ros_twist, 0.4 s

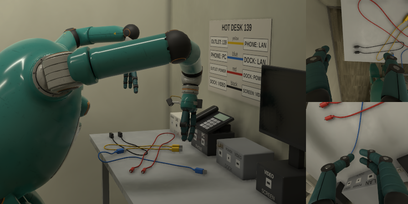R 501 -119 101, -16 -20 -97, 58 77 -26, 11, tips 0 -15 145, 12 14 146, -12 13 146. L 420 335 216, 1 0 -100, 0 -100 0, 126, tips 0 75 145, 12 -74 147, -12 -74 147. Base. Camera -29 -1516 471, 28 95 -17, 96 -28 0

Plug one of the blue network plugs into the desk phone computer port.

right_twist: {linear: {x: 0.073, y: -0.210, z: -0.060}, angular: {x: -0.20, y: 0.21, z: -0.64}}
right_gripper: {position: 0.013}
right_thumb: {thumb_x: 0.000, thumb_y: 0.000, thumb_z: 0.000}
right_index: {index_x: 0.000, index_y: 0.000, index_z: 0.000}
right_middle: {middle_x: 0.000, middle_y: 0.000, middle_z: 0.000}
left_twist: {linear: {x: 0.000, y: 0.000, z: 0.000}, angular: {x: 0.00, y: 0.00, z: 0.00}}
left_gripper: {position: 0.126}
left_thumb: {thumb_x: 0.000, thumb_y: 0.000, thumb_z: 0.000}
left_index: {index_x: 0.000, index_y: 0.000, index_z: 0.000}
left_middle: {middle_x: 0.000, middle_y: 0.000, middle_z: 0.000}
cmd_vel: {linear: {x: 0.000, y: 0.000}, angular: {z: 0.000}}
